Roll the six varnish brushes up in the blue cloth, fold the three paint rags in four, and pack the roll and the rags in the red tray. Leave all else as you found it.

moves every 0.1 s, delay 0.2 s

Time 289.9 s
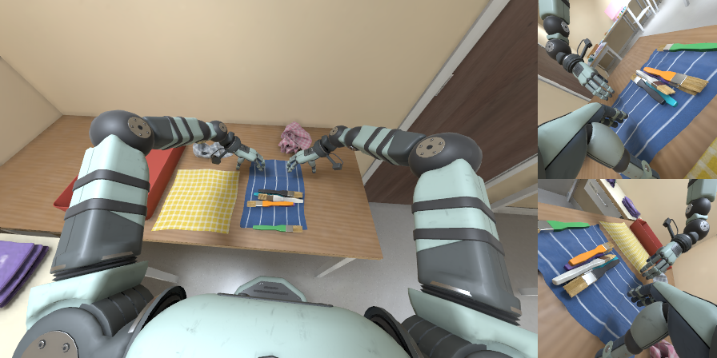C555 R534642360500600501400500509081t512490603i518589604m503589605r489590602e576558303 L481642363500600500400500504081t512510603i517413605m504410605r490410602e434554314 E505555

hold
hold
hold
hold
hold
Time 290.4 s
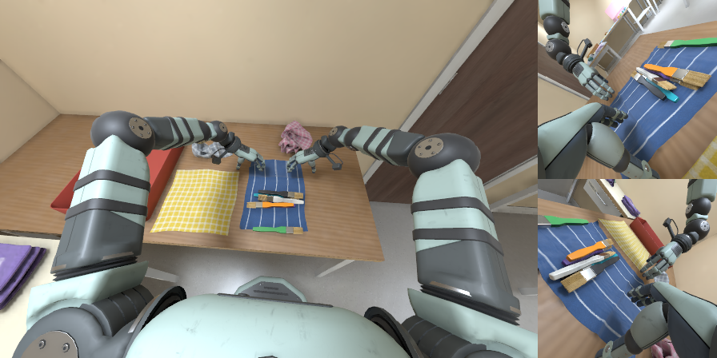C555 R533643358500600500400500508081t512490603i518589604m503589605r489590602e575558298 L481643361500600499400500504081t512510603i517413605m504410605r490410602e434554309 E505555

hold
hold
hold
hold
hold
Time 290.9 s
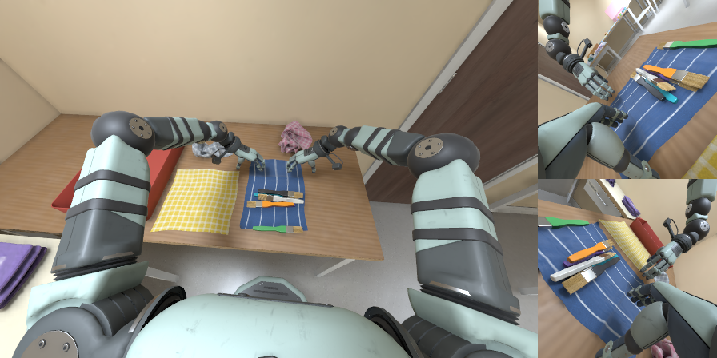C555 R534643358500600500400500508081t512490603i518589604m503589605r489590602e575558299 L481643361500600499400500504081t512510603i517413605m504410605r490410602e434555310 E505555

R504500493t500507501i500496501m500498500r500499500 L496500491t500494501i500501500m500502500r500502500
R507501487t500510501i500493501m500495500r500495500 L492501484t500491501i500505500m500506500r500505500
R509500483t500509501i500490501m500492500r500492500 L490500479t500492501i500507500m500509500r500508500
R510500480t500507500i500494500m500490500r500490500 L490500476500501500500t500494500i500508499m500511500r500510500
R511500480i500495500m500495500r500495500 L489500475500501500500t500495500m500506500r500505500
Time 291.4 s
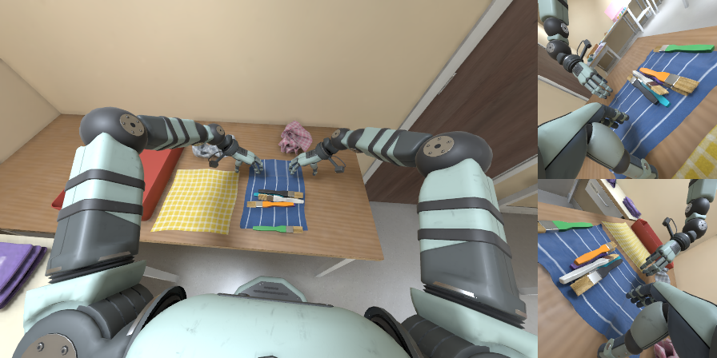C555 R536643355500600500400500508075t512497604i518583605m503586605r490587602e577556298 L479643357500600499400500504075t513504604i517418606m504414605r490413602e433552309 E505555

R512502479t500503500i500496500m500495500r500495500 L488501475500501500500t500496500i501500499m500505500r500505500
R512502479t501509500i500496500m500498500r500496500 L488502474500501500500t500498500i501500500m500501500r500504500
R512501479t500501500i500499500m500497500 L488502474500501500500t500499500m500502500
R511501478 L487501474500501500500i500501500
R511501478 L487501474500501500500
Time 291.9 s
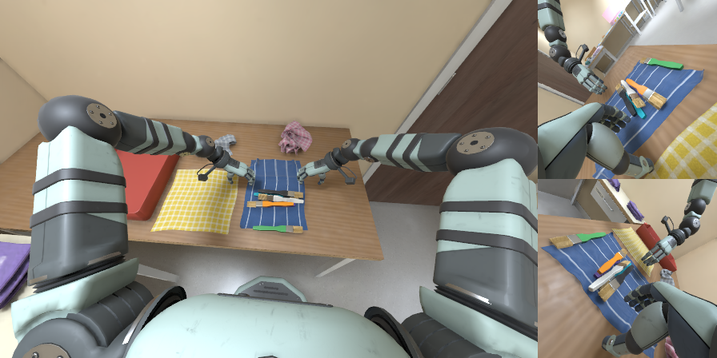C555 R542644344500600500400500508058t513506604i518575605m503577605r490577602e585550293 L472644344500600500400500506062t513498604i518424605m504423605r490423602e427545305 E505555

R511501480 L489501475
R511501482 L489501477500501500500
R510501483 L490501479
R508501485 L492500482
R505500491 L495500489
